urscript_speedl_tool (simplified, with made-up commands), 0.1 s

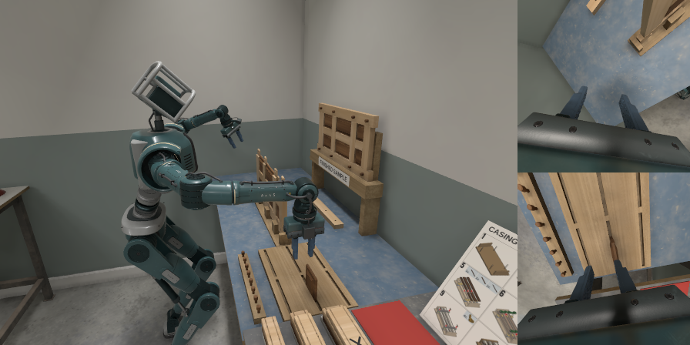R 117 530 762, -1 100 1, 98 1 21, 37. L -137 401 1691, 36 91 19, -61 39 -69, 59. Base. Camera 692, -1 33 94, 100 3 0

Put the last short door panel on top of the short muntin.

right: speedl(in_tool([-0.019, 0.025, 0.070, 0.00, 0.00, 0.00]), a=5)
right: rq_move(168)
left: speedl(in_tool([0.000, 0.000, 0.000, 0.00, 0.00, 0.00]), a=5)
left: rq_move(119)
set_base([0.000, 0.000, 0.00])
